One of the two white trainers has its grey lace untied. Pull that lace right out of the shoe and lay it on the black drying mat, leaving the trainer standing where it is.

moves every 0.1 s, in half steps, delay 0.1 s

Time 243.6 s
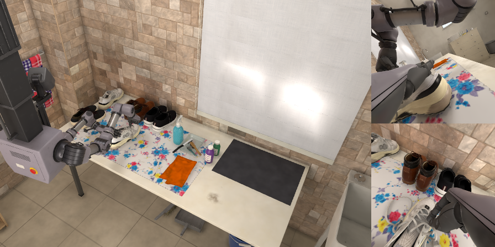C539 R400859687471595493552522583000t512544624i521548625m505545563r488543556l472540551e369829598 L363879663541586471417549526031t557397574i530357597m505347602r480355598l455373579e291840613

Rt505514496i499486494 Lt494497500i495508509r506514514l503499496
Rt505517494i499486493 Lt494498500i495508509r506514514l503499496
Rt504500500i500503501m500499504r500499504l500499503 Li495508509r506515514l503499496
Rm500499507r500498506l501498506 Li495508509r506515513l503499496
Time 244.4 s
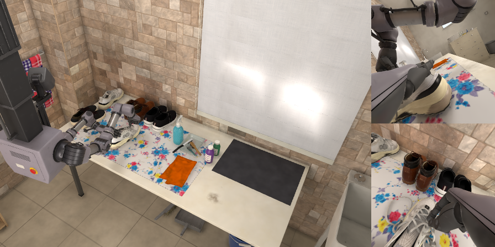C539 R400859687471595493552522583000t512543624i521549625m505544567r488541560l473539554e369829598 L363879663541586471417549526030t556397574i530356596m505347602r480355597l455373579e291840613

Rt503504499m500500502r500499502l500500502 Lt494498500i495508509r506514513l503499496
R505498494502504498500t502503499i500497499r500499502 Lt495498500i495508508r506514514l503499496
R519488488507516493500t502498500i500502500m500500503r500499502l500499502 Li495507508r506514514l503499496
R532478483513528489500t502491500i501510501m500500505r500499504l500499503 Lt497499500i495508508r506514514l503499496
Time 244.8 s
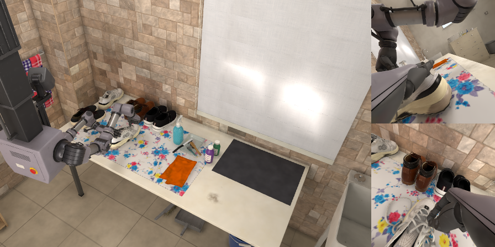C539 R401857686473596496556519580000t513543624i521551626m505544569r489541561l473539556e369830597 L362879663541586471417549526029t557397574i530358598m505347602r480355597l455373579e291840613

R534472480515532488500t501488500i501513501m500500505r500499505l500499504 Lt495498500i495507508r506514514l503499496
R530476483513528487500t501490500i501509500m500500504 Li495507508r506514513l503499496
R515488490509516493500t500495500 Li495507508r506514513l503499497
Li495507508r506513513l503499497
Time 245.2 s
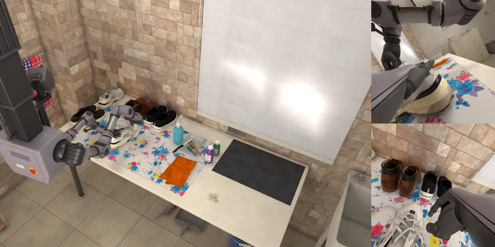C539 R408852684481598510571507570006t514532624i522562626m505544574r489540566l473538559e367835594 L362879663541586471417549526030t557397574i530357597m505347602r480355597l455373578e291840613

Li495508509r506514513l503499497
R498502498i500499500 Li495508509r506515513l503499497
Rt501501501 Li495508509r506515513l503499497
Li495508509r506515513l503499496
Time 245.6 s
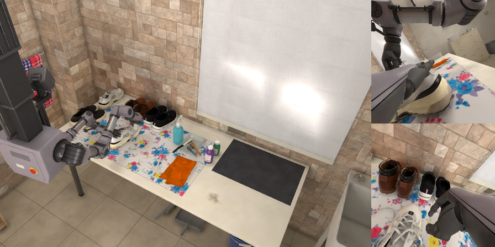C539 R408852684480598510571507570006t514531624i522561626m505544574r489540566l473538560e367835594 L363879663541586471417549526030t557397574i530356596m505347602r480356597l455373579e291840613

R495512491500504502500t501501500 Li495508509r506515514l503499496
R486538480499516510500 Li495508509r506516514l503499496
R477558471500524514500 Li495509509r506516515l503499496
R479560476501520512500 Lt494498500i495509509r506516515l503499496
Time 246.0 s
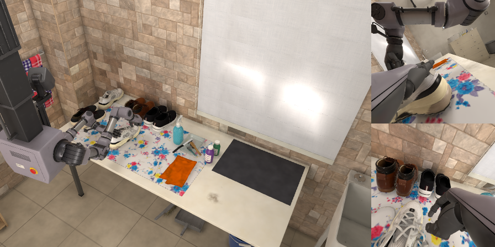C539 R406857682477597511576510565005t515532624i522561626m505544574r489540566l473538560e366837592 L363879663541586471417549526030t557397574i530356596m505347602r480356597l455373579e291840613

R484556482501514508500 Li495508509r506516515l503499496
R493548493 Li495508508r506515514l503499497
R494542497500502502500 Li495508508r506515514l503499497
R498528498 Li495508508r506515514l503499497
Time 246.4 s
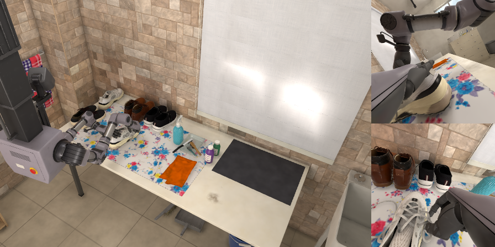C539 R403868680473595514580514558005t515532624i522561626m505544574r489540566l473538560e363842587 L363879663541586471417549526029t557396574i530358598m505347602r480355597l455373579e291840613

R498520496 Li495508508r506515514l503499496
R498510496 Li495508508r506515514l503499496
Li495508508r506515514l503499496
Ri500498500 Li495507508r506515514l503499497
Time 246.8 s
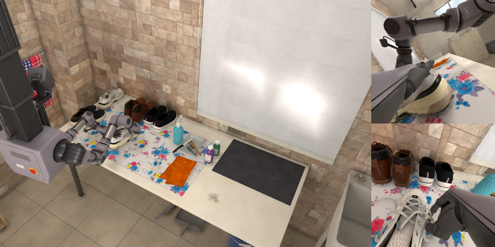C539 R403871679473595514580514558005t515532624i522561626m505544574r489540566l473538560e363843586 L363879663541586471417549526029t557396574i530359599m505347602r480355597l455373578e291840613

Rt500504500i500495500 Li495507508r506515514l503499497
Ri500494500 Li495507508r506515514l503499497
Rt500504500i500494500 Li495506507r506515514l503499497
Rt500504500i500494500 Li495506507r506515514l503499496
Rt500504500i500494499 Li495506507r506515514l503499496
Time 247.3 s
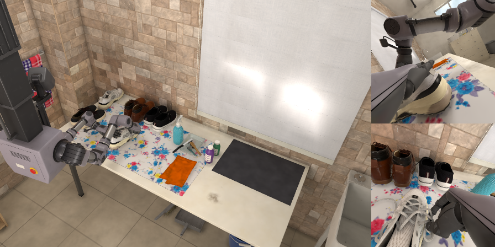C539 R403871679473595514580514558000t515536624i521555626m505544574r489540566l473538560e363843586 L363879663541586471417549526030t557396574i530357597m505347602r480355597l455373579e291840613

Rt500504500i500493498 Li495507508r506515514l503499496
Rt500505500i500494498 Li495507508r506515515l503499497
Rt500505500 Li495507508r506515515l503499497
Rt500507499 Li495507508r506515515l503499497
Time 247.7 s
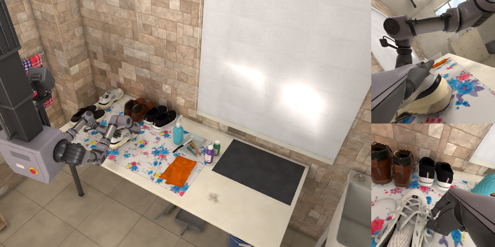C539 R403871679473595514580514558000t515538625i521552626m505544574r489540566l473538560e363843586 L363879663541586471417549526030t557396574i530356596m505347602r480355597l455373578e291840613

Rt500507499 Li495507508r506514513l503499497
Rt501505498 Li495507509r506514513l503499496
Rt502512496i499488496m500500498r500501498l500500498 Li495507509r506514513l503499496
Rt502518493i498481492m500500497r500500497 Li495508509r506515514l503499496
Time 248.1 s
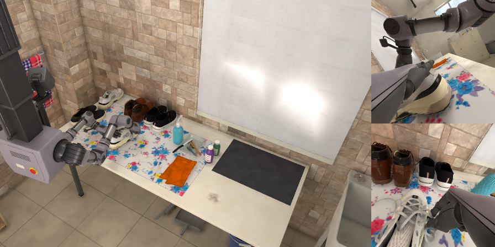C539 R403871679473595514580514558000t514540625i521552626m505544574r489540566l473538560e363843586 L363879663541586471416549526030t557396574i530356596m505347602r480355597l455373579e291840613

Rt502521492i498480491m500500497l500500497 Li494508509r506515514l503499496
Rm500500497r500500497 Li494509511r506514513l503499496
Rm500500497r500500497l500500498 Li494510512r506514513l502500500
Rt505515494m500500497l500500498 Li494510512r506514513l501502503
